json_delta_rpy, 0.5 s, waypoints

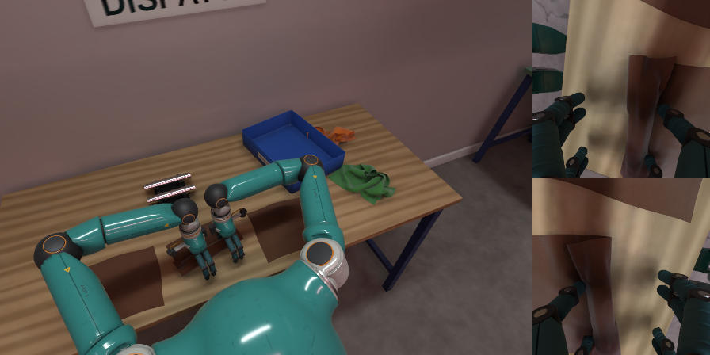R 375 -108 36, -10 -2 -99, -99 -9 11, 100, tips 0 -59 146, 12 58 146, -12 58 147. L 369 -7 38, -11 -1 -99, 99 9 -11, 100, tips 0 59 145, 12 -58 146, -12 -58 146. Base. Camera -181 104 977, 58 -37 -72, -53 -85 1

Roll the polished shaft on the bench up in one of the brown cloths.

{"right": {"position": {"x": -3.4, "y": -0.4, "z": -3.2}, "thumb": {"thumb_x": 0.0, "thumb_y": -0.3, "thumb_z": 0.0}, "index": {"index_x": 0.0, "index_y": -0.1, "index_z": 0.1}, "middle": {"middle_x": 0.0, "middle_y": -0.7, "middle_z": -0.4}}, "left": {"position": {"x": -3.8, "y": -0.7, "z": -2.5}, "thumb": {"thumb_x": 0.0, "thumb_y": -0.5, "thumb_z": 0.7}, "index": {"index_x": 0.0, "index_y": -0.1, "index_z": 0.3}, "middle": {"middle_x": 0.0, "middle_y": 0.0, "middle_z": 0.6}}}
